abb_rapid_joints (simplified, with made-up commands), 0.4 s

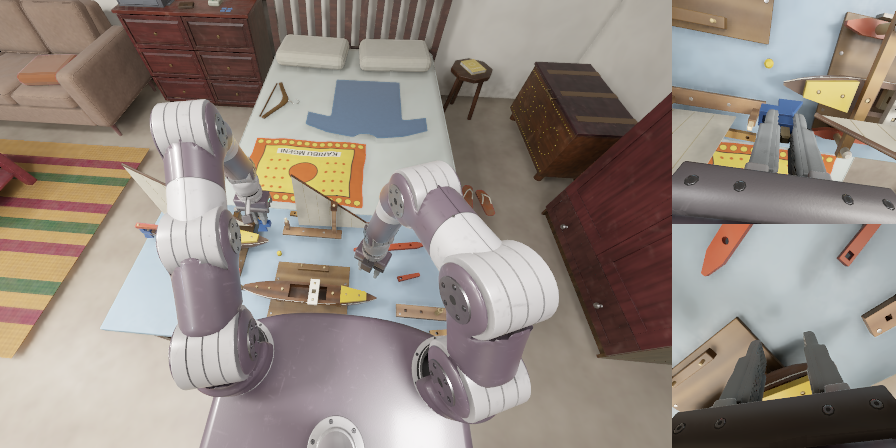R joints -21 28 58 82 2 12 -134, 362 -69 110, -1 0 -100, -44 -90 0, 42. L joints 14 55 -4 104 -1 25 -13, 472 290 188, 1 1 -100, 1 100 1, 15. Torso joints 833. Base. Head 5 57. Camera 13 7 915, 54 5 -84, 9 -100 0
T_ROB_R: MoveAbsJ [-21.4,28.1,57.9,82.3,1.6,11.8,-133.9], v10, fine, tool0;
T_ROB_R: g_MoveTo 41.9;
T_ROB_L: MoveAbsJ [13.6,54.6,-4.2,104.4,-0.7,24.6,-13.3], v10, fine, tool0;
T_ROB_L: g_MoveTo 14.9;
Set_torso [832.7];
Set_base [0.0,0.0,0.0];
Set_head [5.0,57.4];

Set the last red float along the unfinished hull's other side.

T_ROB_R: MoveAbsJ [-10.7,43.0,50.0,67.3,-1.0,19.5,-117.2], v300, fine, tool0;
T_ROB_L: MoveAbsJ [22.9,46.8,2.5,119.6,-2.5,11.1,-20.8], v300, fine, tool0;
T_ROB_L: g_MoveTo 0.0;
